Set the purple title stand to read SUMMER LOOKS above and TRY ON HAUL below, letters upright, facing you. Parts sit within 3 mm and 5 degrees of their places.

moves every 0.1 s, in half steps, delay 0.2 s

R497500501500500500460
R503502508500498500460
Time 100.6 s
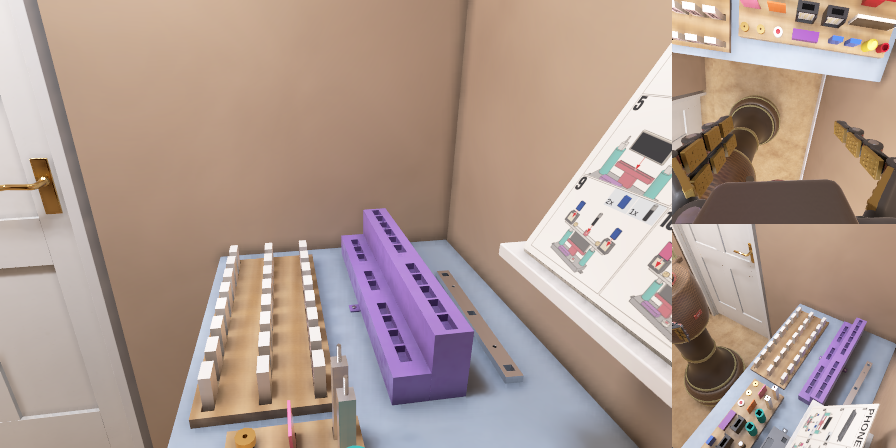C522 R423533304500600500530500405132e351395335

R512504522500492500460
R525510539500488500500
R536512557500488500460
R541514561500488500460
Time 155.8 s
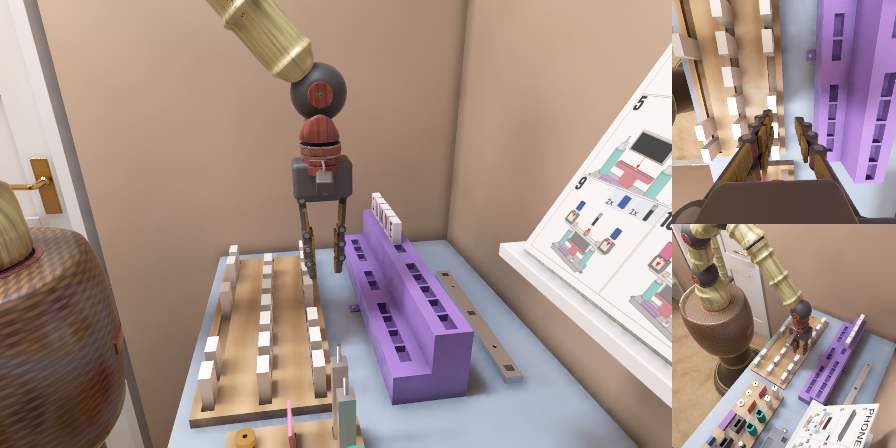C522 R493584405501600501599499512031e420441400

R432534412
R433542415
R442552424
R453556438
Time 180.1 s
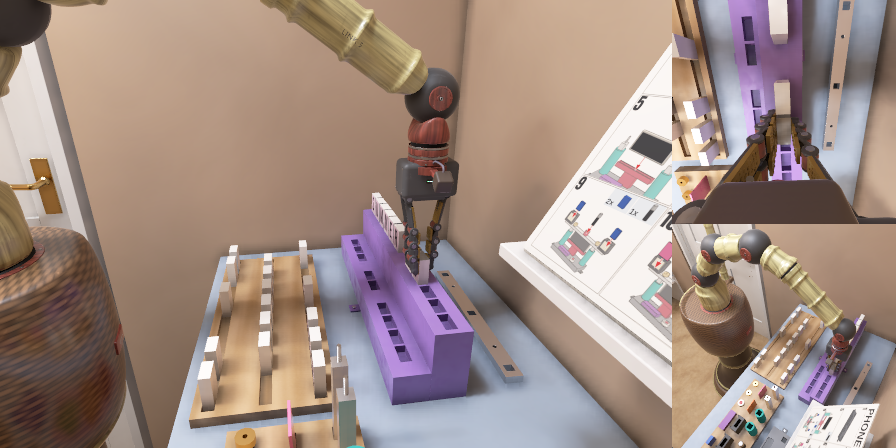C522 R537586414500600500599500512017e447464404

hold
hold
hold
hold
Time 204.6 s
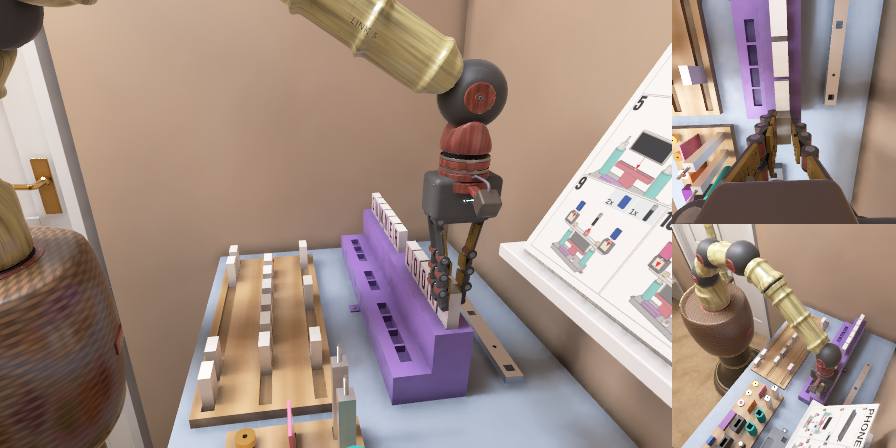C522 R541583381499600500599501512017e449465388

R497514501
hold
hold
R497502501500500500510
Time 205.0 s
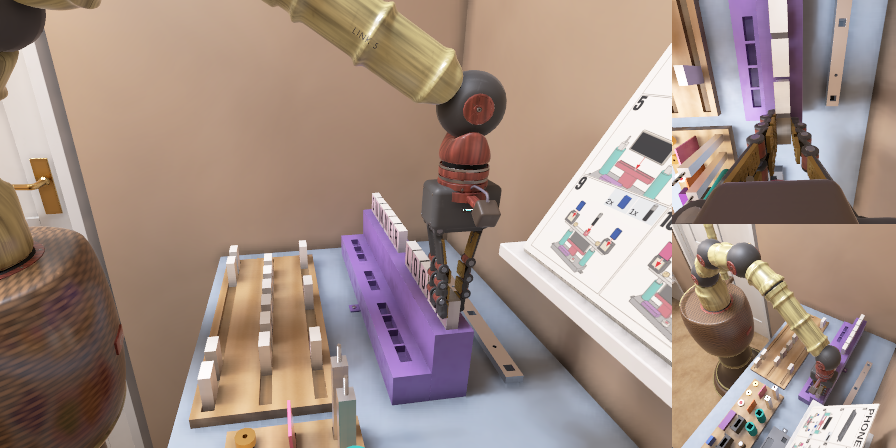C522 R541586381499600500599501512017e450467388

R497502501500500500508
hold
hold
hold
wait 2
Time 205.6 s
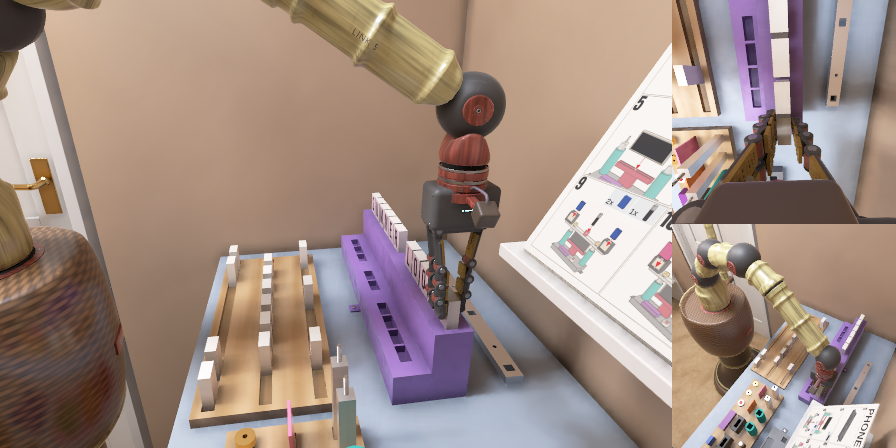C522 R541586381499600500599501512024e450467388

hold
R498476499
R497450501
R493428505
R480430512500500500506
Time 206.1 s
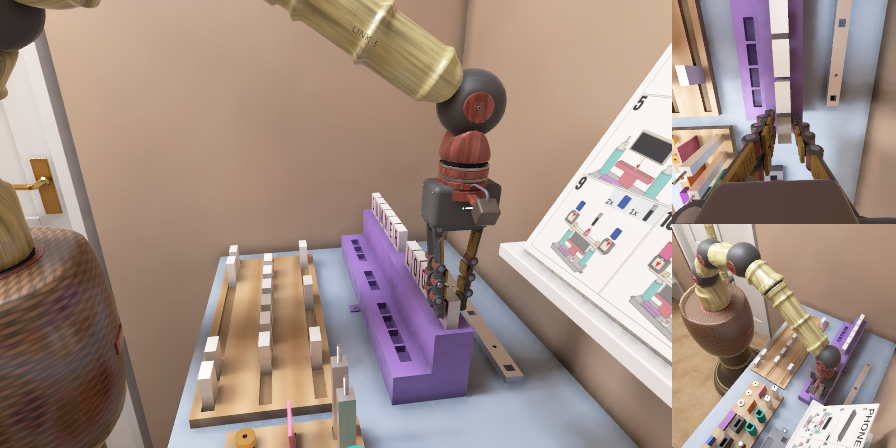C522 R541584381499600500599501512025e450466388

R461446528
R438468543
R417492557
R409506564
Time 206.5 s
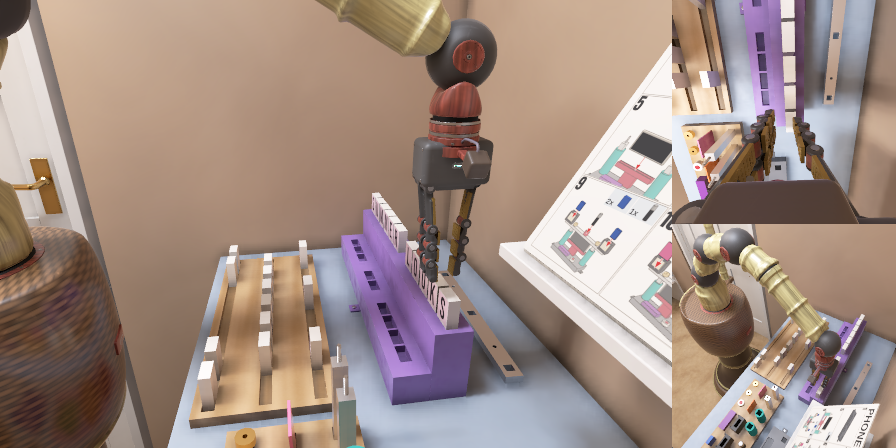C522 R536571385500600500599500512027e444458389

R407518565
R407524565
R406528562
R408530563
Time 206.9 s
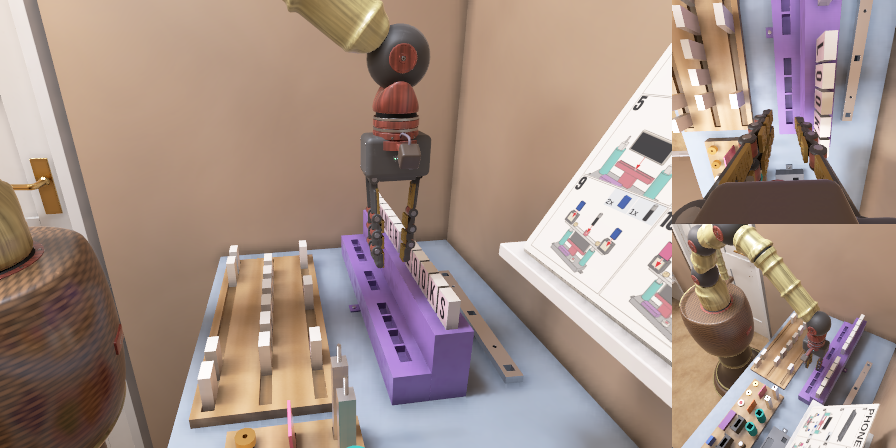C522 R519573397500600500599500512031e432448395

R408530563
R408530563
R408530563
R408530563
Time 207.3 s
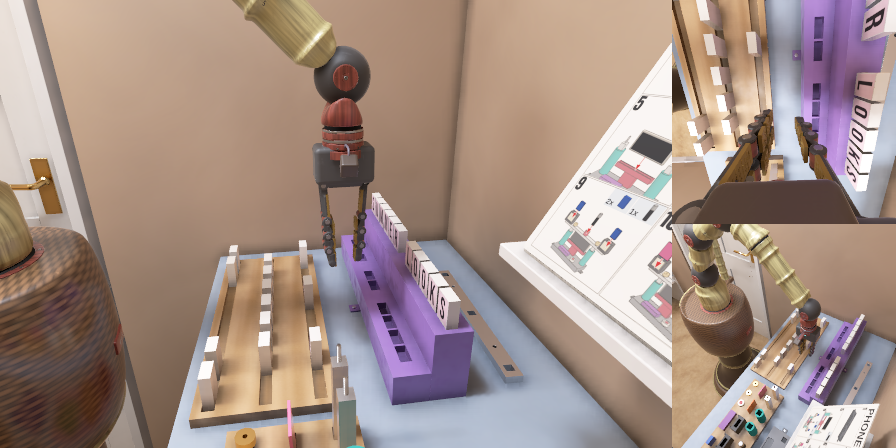C522 R501578410500600500599500512031e423442401

R408532563
R408536561
R411542560
R415548558
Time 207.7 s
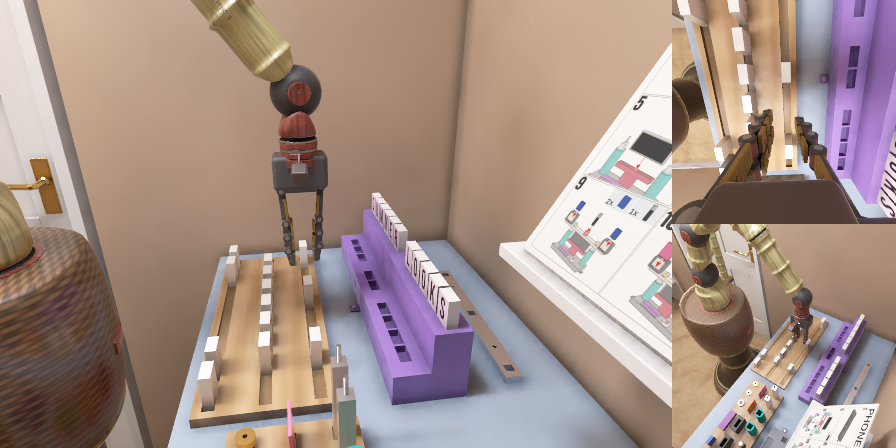C522 R483585423500600500599500512031e415439406

R426556550
R439562541
R461556525
R480542512
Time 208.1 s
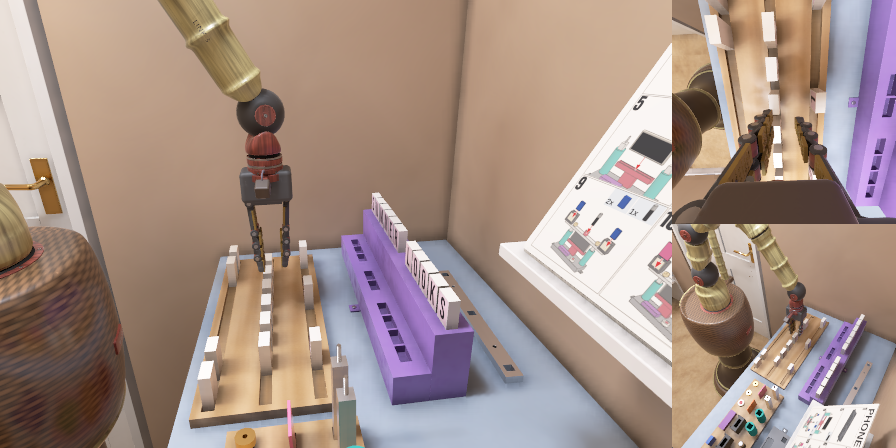C522 R468593433500600499599500512031e411439413

R492524503
Re516496508
R499502497501500498500
hold
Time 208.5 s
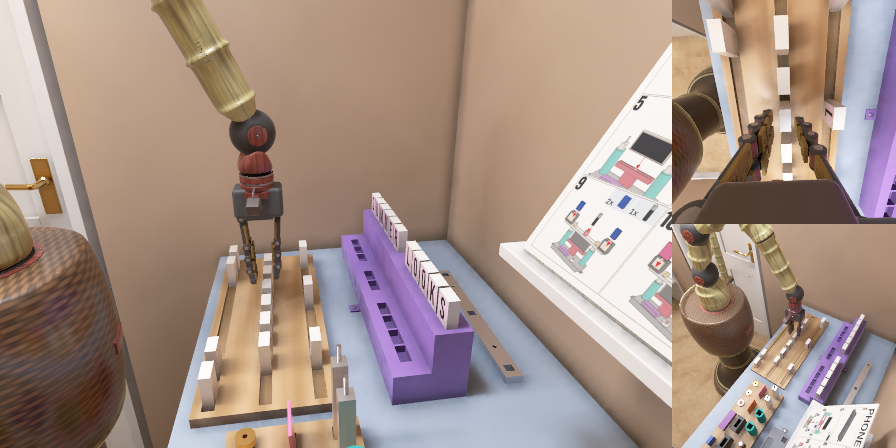C522 R463602437499600500599501512031e414443417

hold
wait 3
R501500498
hold
hold
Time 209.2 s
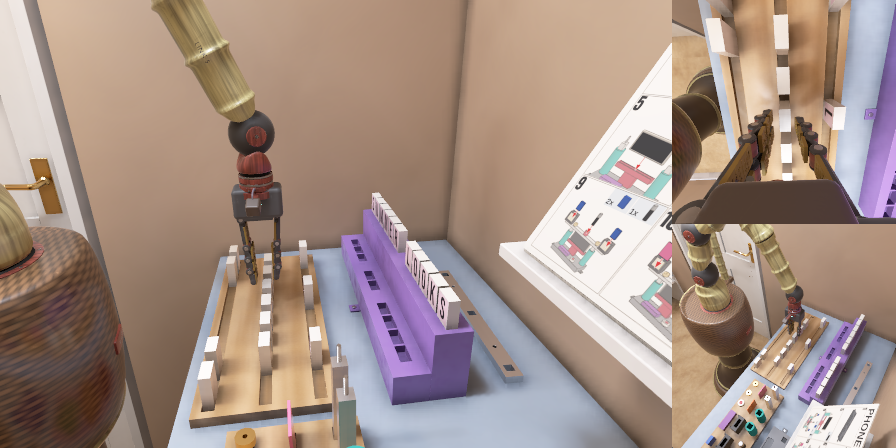C522 R463602437500600500599500512031e414443417

hold
R499520497
R501538498
R498548499
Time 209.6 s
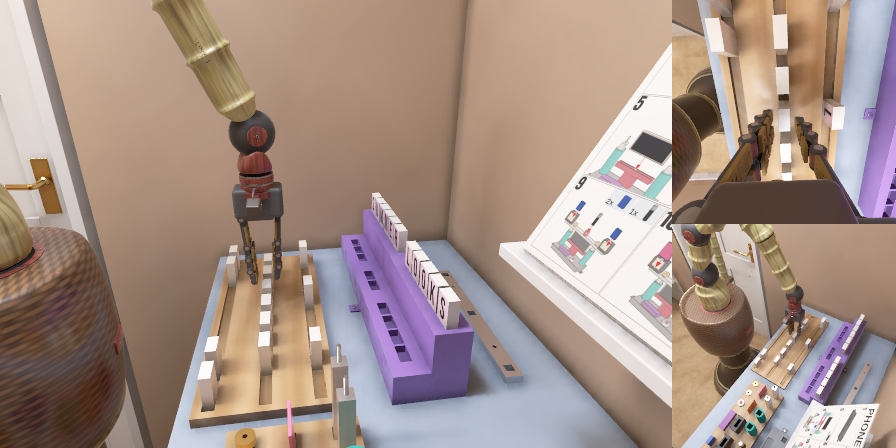C522 R463602437500600500599500512031e414443417

R498540499500500500481
R496528498
R499514497
hold
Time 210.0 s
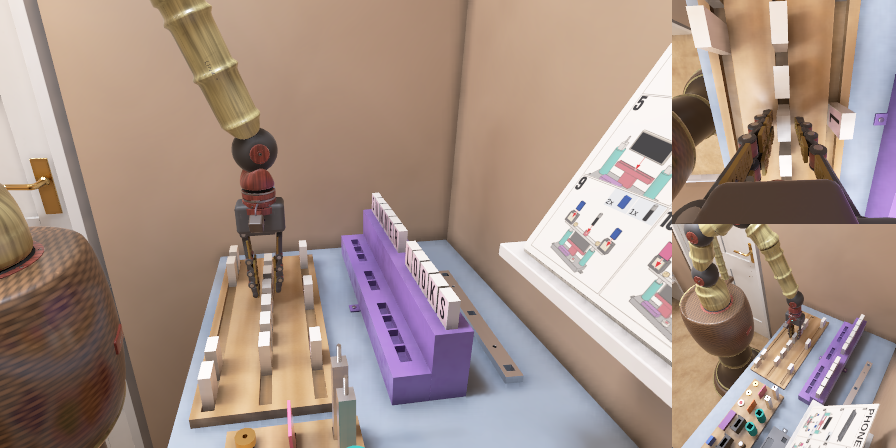C522 R463610437500600500599500512031e419448419

R498502499
R498502499
hold
hold
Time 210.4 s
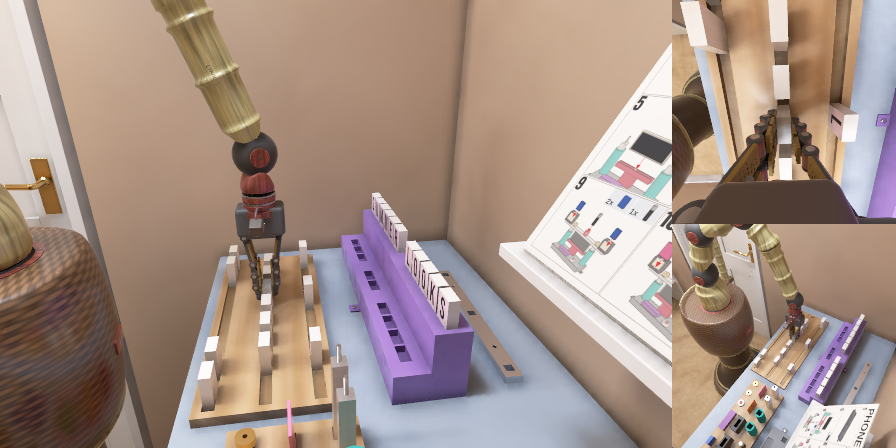C522 R463611437500600500599500512018e420449419

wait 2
R498476499
R500448500
R504422504
R510418512
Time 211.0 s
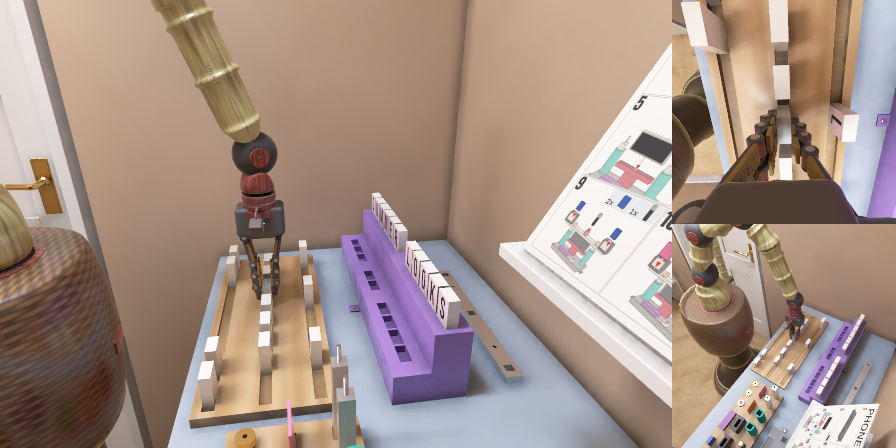C522 R463610437500600500599500512017e420448419

R524424528
R538436544
R552452560
R566464574
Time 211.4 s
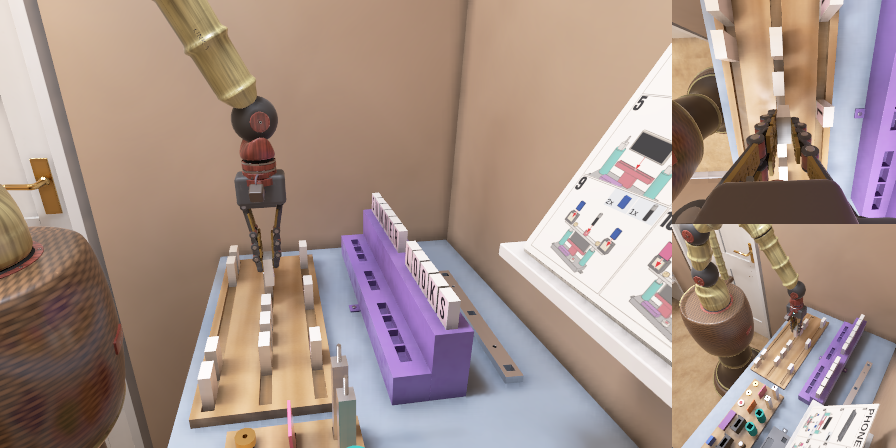C522 R466594440500600500599500512017e411440416

R573476582
R576486585
R575496587
R573502586
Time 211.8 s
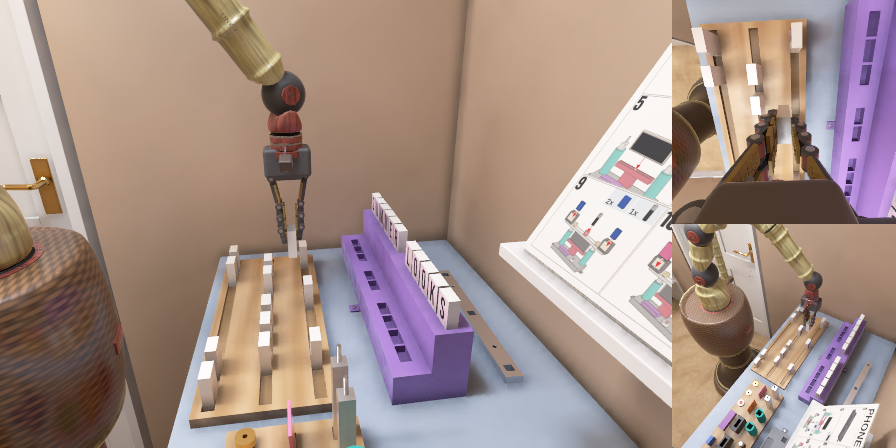C522 R476587451500600499599501512017e415441422

R576504585
R576508585
R574516584
R571524581
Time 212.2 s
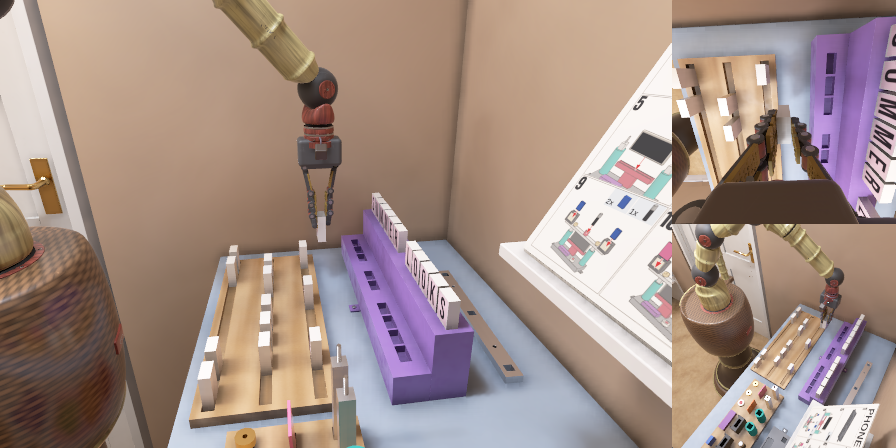C522 R494586471499600499599501512017e424450432

R563536570
R551544555
R530548533
R515540514
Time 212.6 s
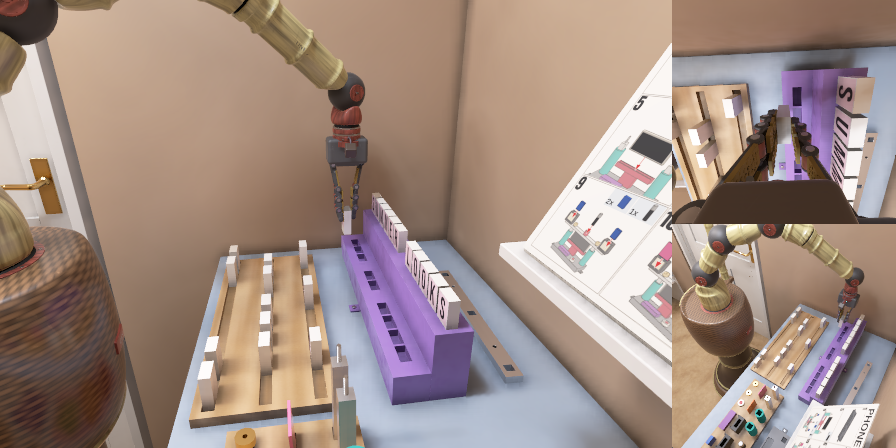C522 R508590488499600499599501512017e434465442

R502524501
hold
R499498497501500498500
R499500497
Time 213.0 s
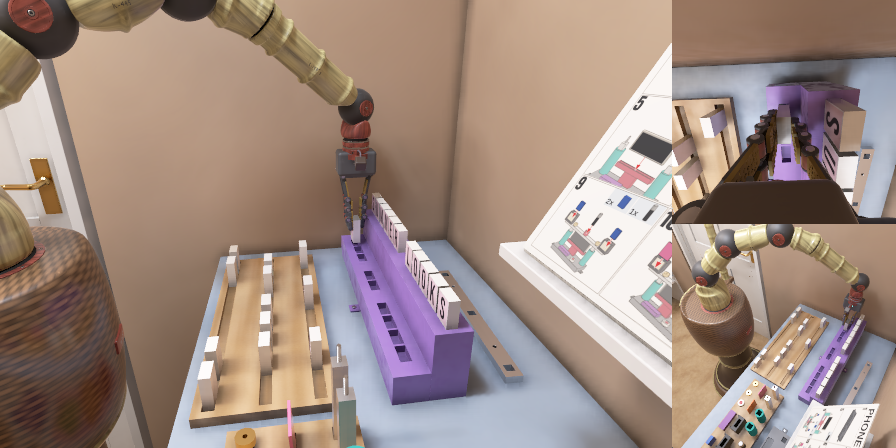C522 R513598493500600500599500512017e438473445

hold
R499502497
R499504497
R499508497
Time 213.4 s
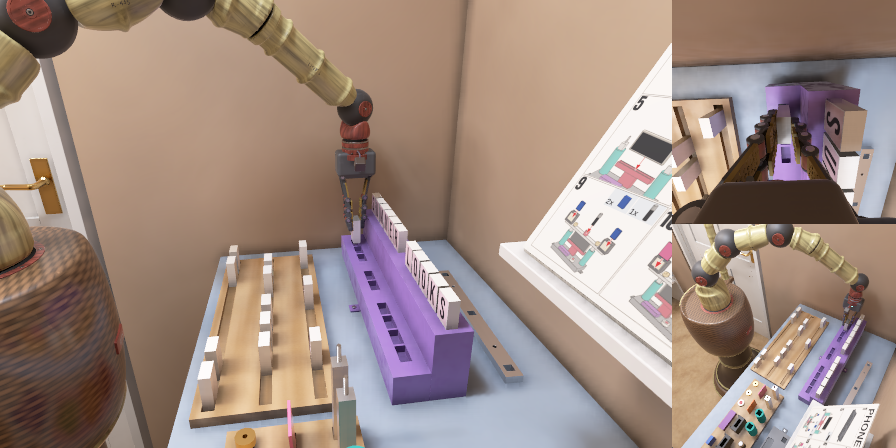C522 R513598493500600500599500512017e438473445

R499512497
R499512497
R499514497
R499514497
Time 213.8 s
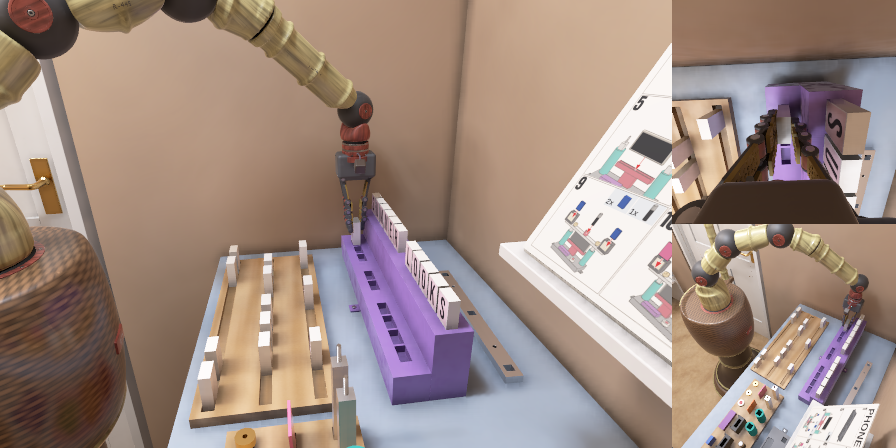C522 R513600493500600500599500512017e438473445

R499516497
R499512497
hold
hold
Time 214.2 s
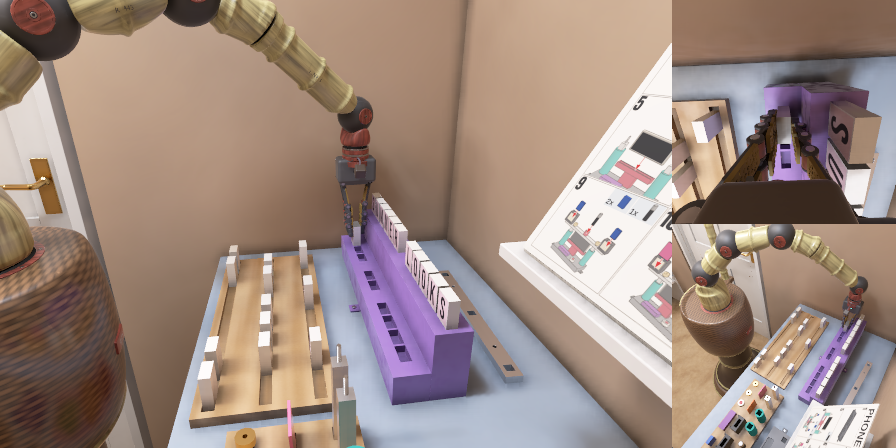C522 R513603493500600500599500512017e439475446

R497502496500500500510
R496502498500500500505
hold
hold
hold
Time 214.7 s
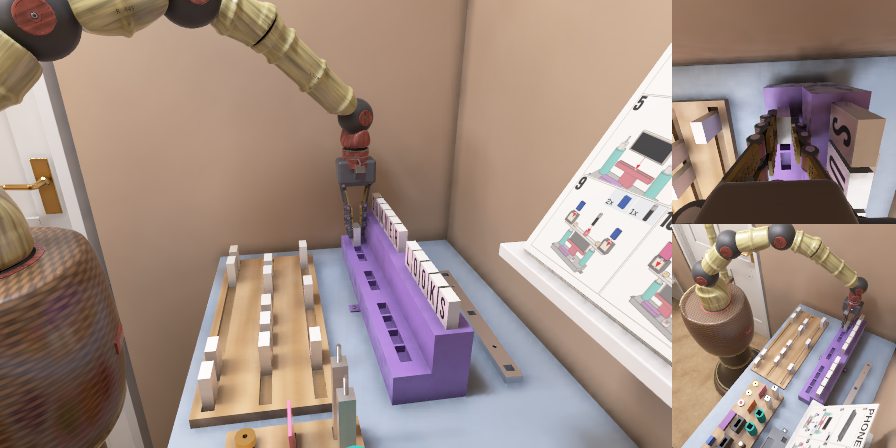C522 R513603493500600500599500512017e439475446

hold
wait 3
R497498496
hold
hold
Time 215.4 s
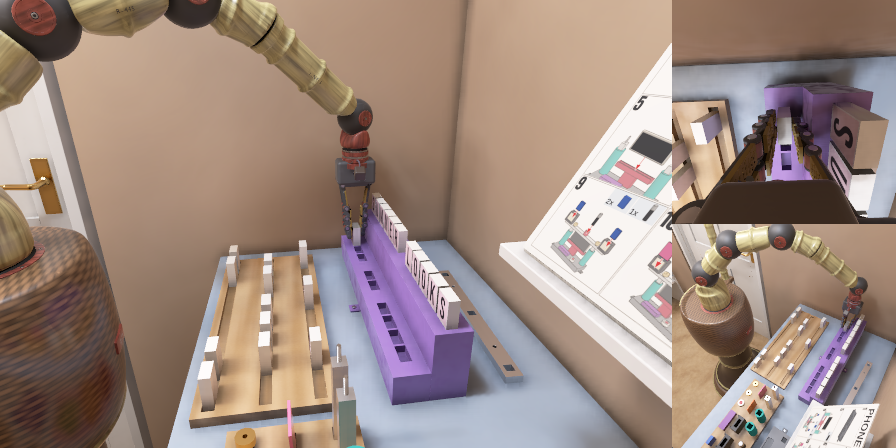C522 R512603493500600500599500512022e439476446

hold
R499474497
R499448497
R499424497
R494426490500500500509
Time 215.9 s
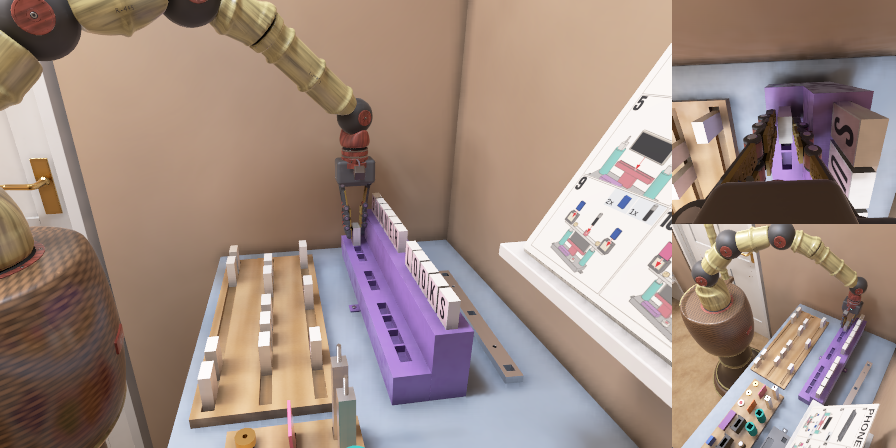C522 R512603492500600500599500512022e439475446

R480440469
R466460443
R450482417
R443490404
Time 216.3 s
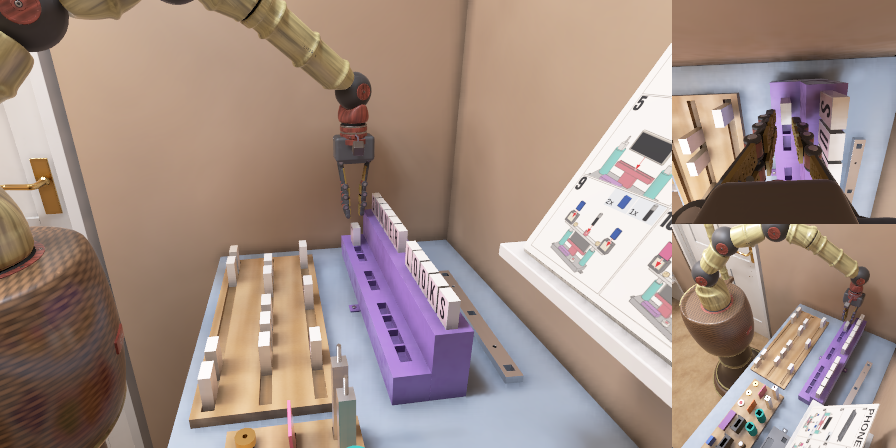C522 R511588491501600500599499512023e434465442

R436500400
R437502399
R437506399
R440506398
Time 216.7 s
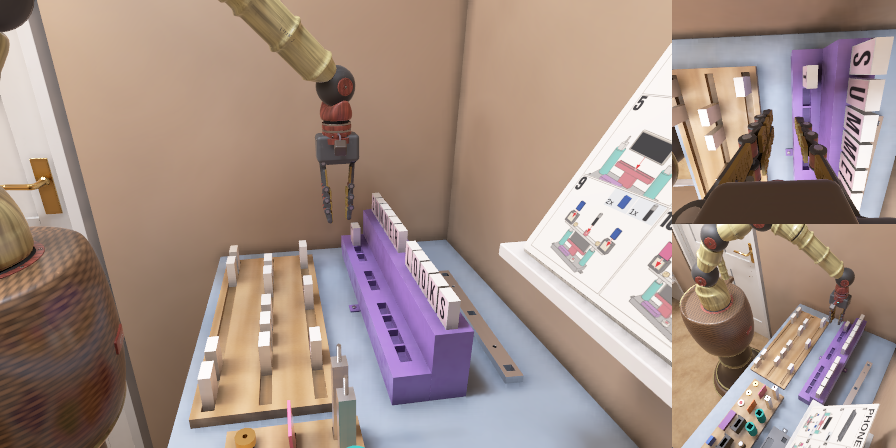C522 R500585473501600500599499512031e427453432

R439506400
R437506399
R437506399
R437508399
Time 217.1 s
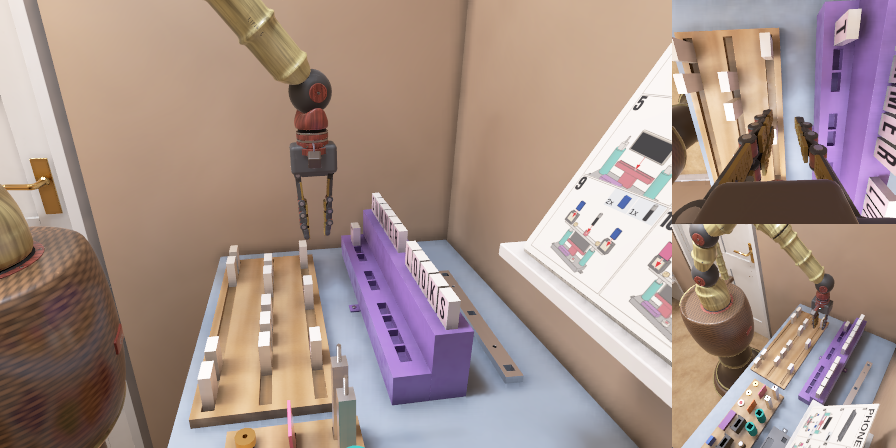C522 R488586453501600500599499512031e419444422

R439508400
R439508400
R439508400
R438508401
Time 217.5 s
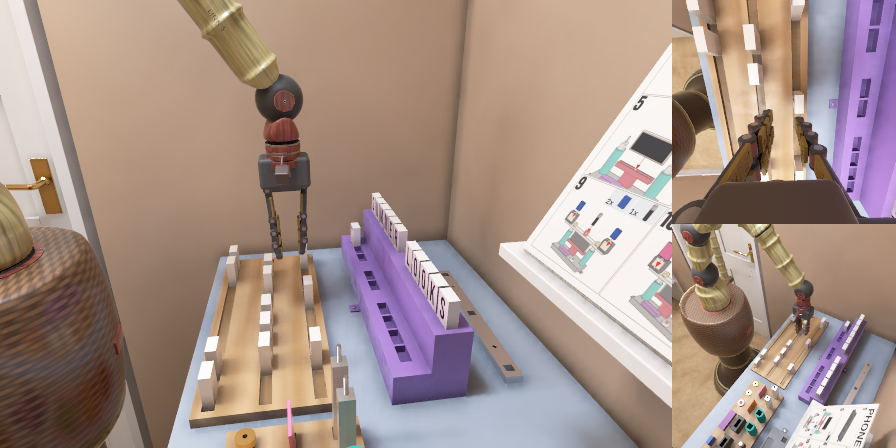C522 R477588436501600500599499512031e412438412

R438510401
R439514400
R439520400
R441526403
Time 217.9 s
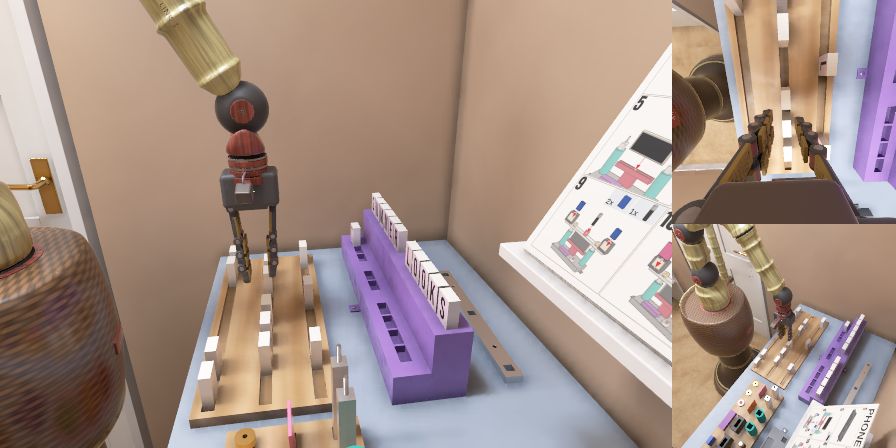C522 R463589414501600501599499512031e405434402

R447536415
R457546431
R472548454
R488542476
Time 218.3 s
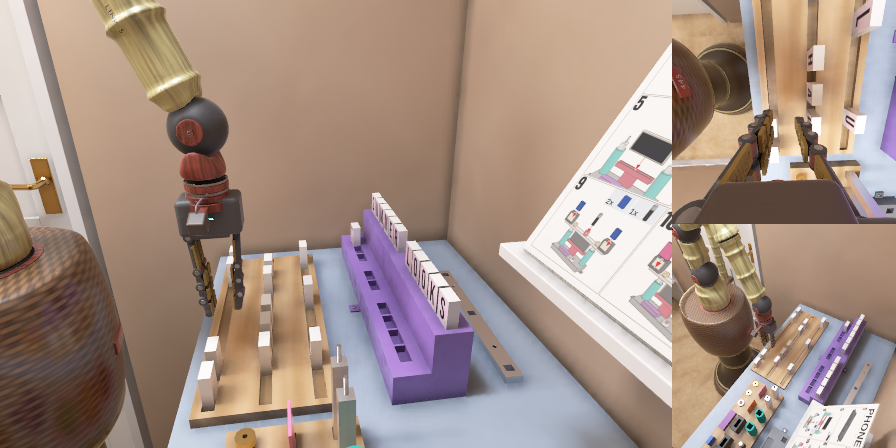C522 R452594395501600501599499512031e401434394

R497524492
hold
hold
hold
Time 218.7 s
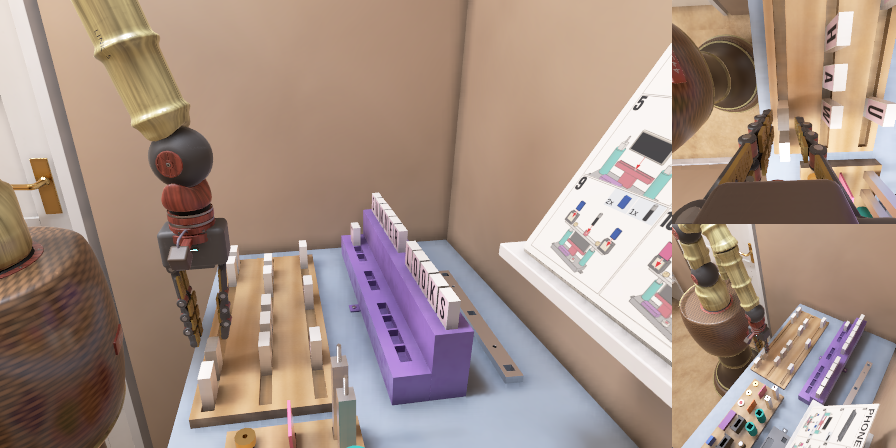C522 R448601389500600500599500512031e406437391

R498502499
hold
hold
R497504501
hold
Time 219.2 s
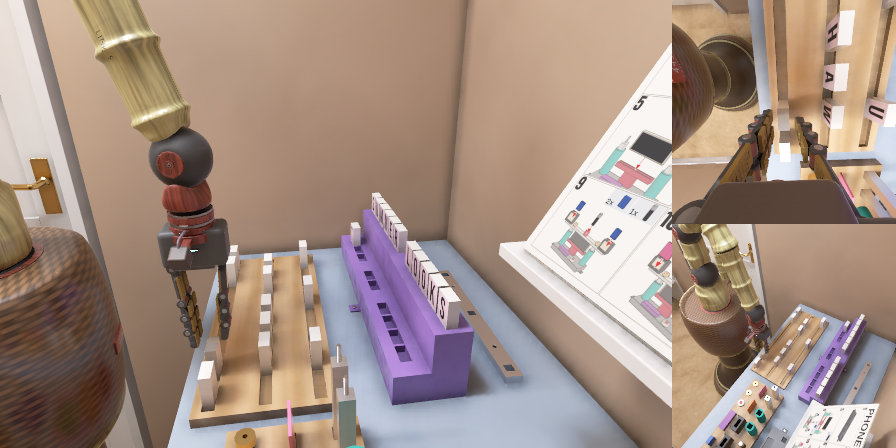C522 R448602389500600500599500512031e406437391

hold
hold
R498520499
R498538499
R498548499
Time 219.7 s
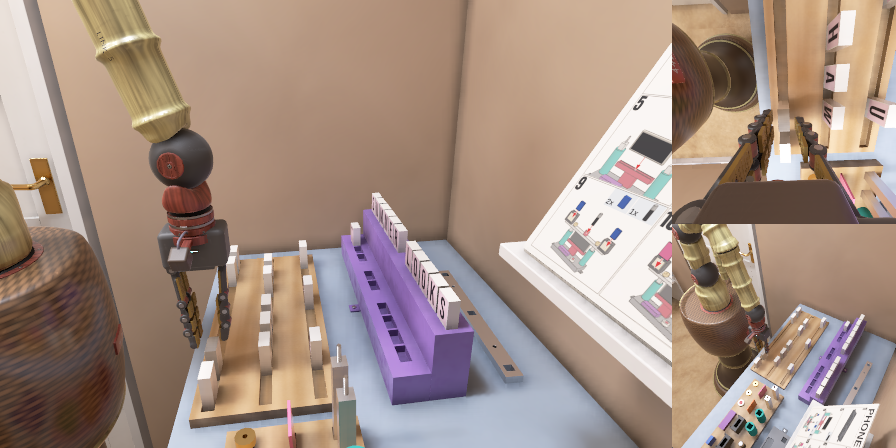C522 R448602389500600500599500512031e406438391

R500538500501500498481
R498526499
R496514498
R498506499500500500500
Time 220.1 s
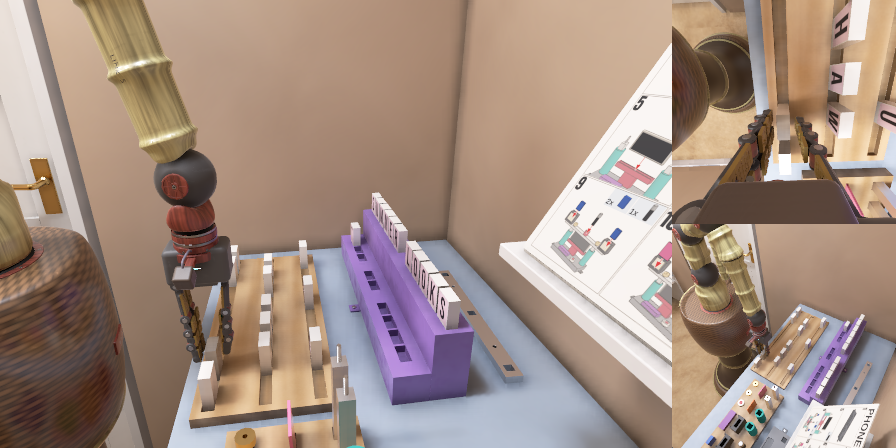C522 R448610389500600500599500512031e413443391

hold
hold
hold
hold
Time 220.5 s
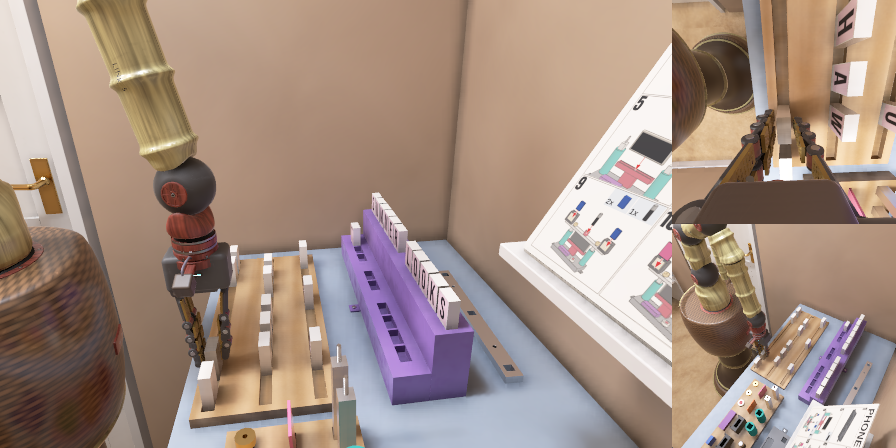C522 R448612389500600500599500512022e414444391

hold
hold
R498474499
R499446502
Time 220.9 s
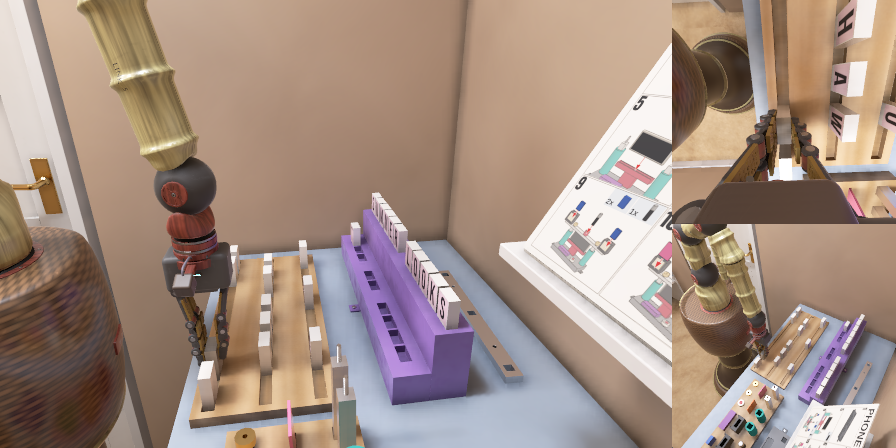C522 R448612389500600500599500512017e414444391

R509426513
R520430532
R540444558
R554462579
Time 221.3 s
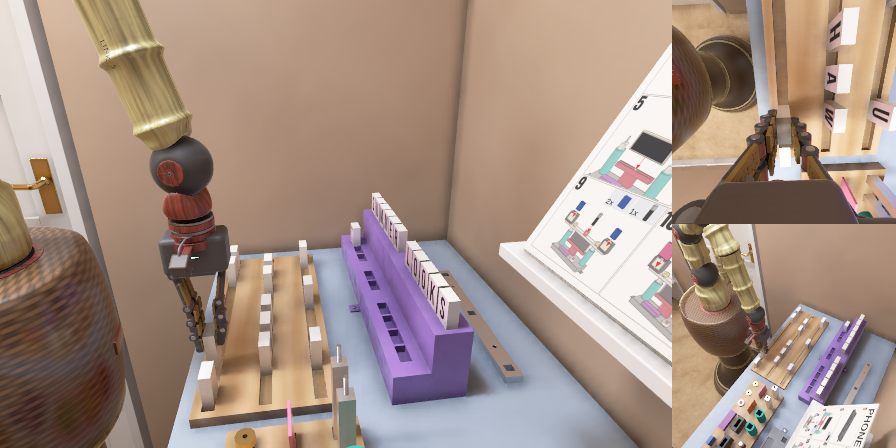C522 R448603390501600500599499512017e407438392

R563476592
R567486597
R568494600
R570498601
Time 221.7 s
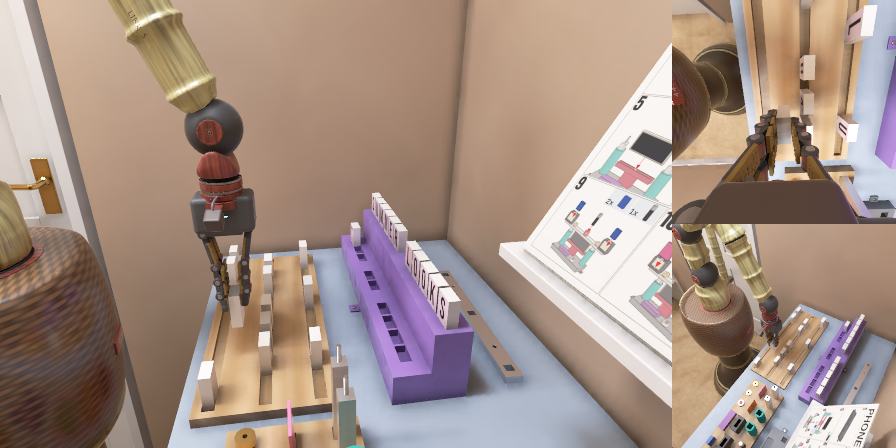C522 R458594404500600499599500512017e405435399

R570500601
R570502601
R570502601
R568502600
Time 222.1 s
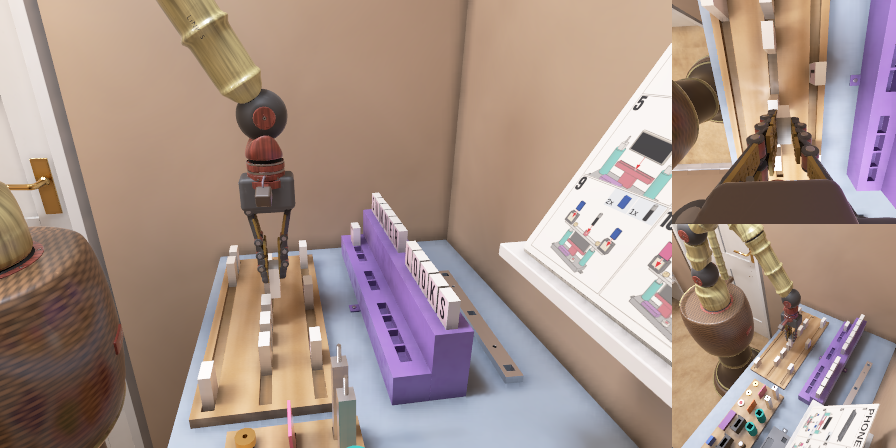C522 R472592423500600499599500512017e413439408

R568500600
R568502600
R570502601
R569504598
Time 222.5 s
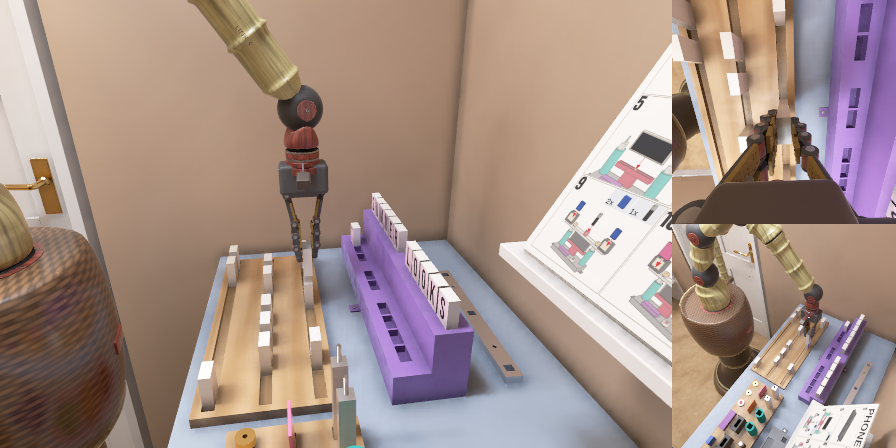C522 R485592441500600499599500512017e421446418

R569504598
R567508597
R565514593
R560520584
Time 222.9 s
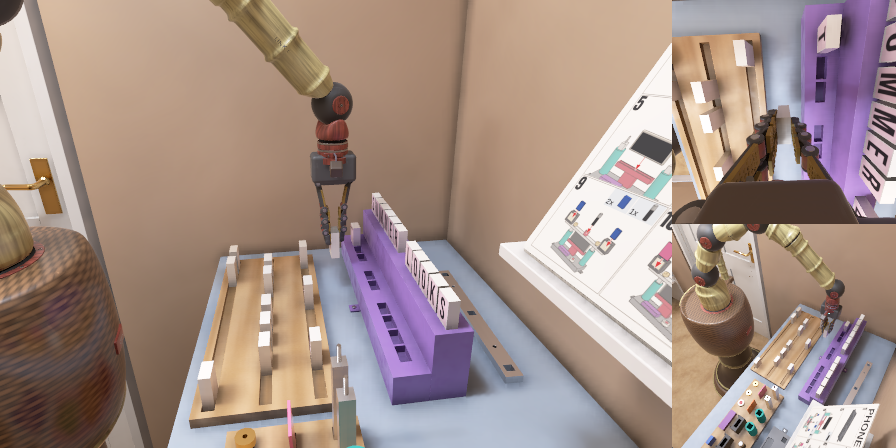C522 R501593463500600499599501512017e430455429

R544526560
R524528532
R507520508
hold
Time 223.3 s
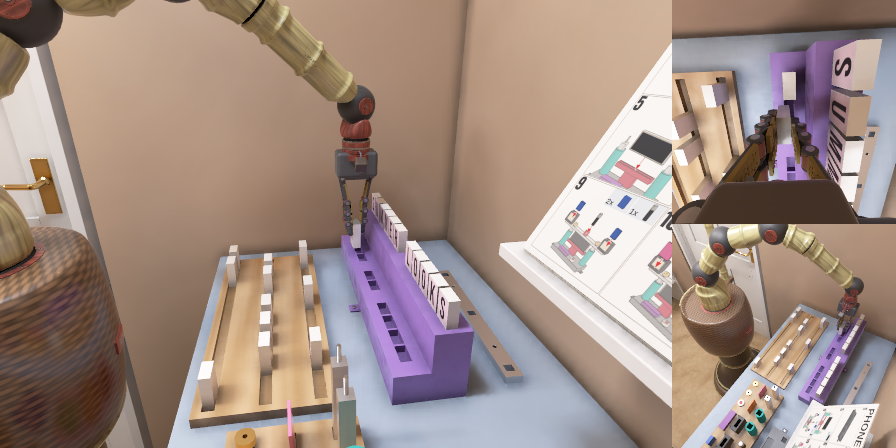C522 R512595479499600499599501512017e438468439

hold
hold
hold
hold
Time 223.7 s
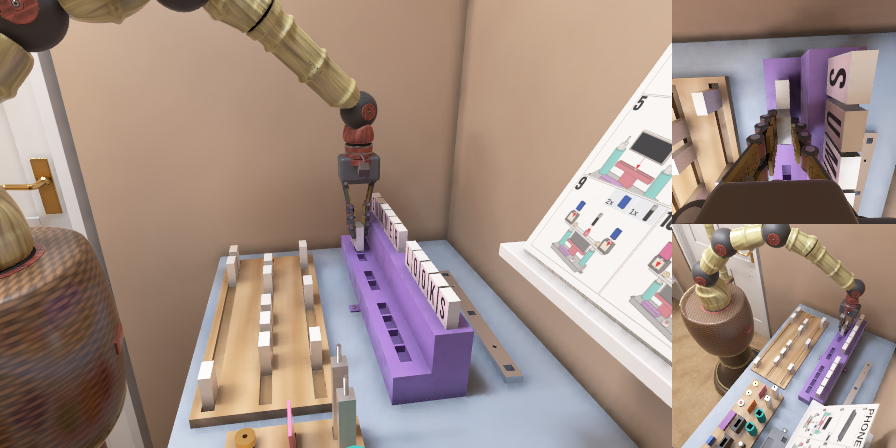C522 R514599482500600500599500512017e439470439

hold
R499498497
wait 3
R499504497
R499508497
R499510497
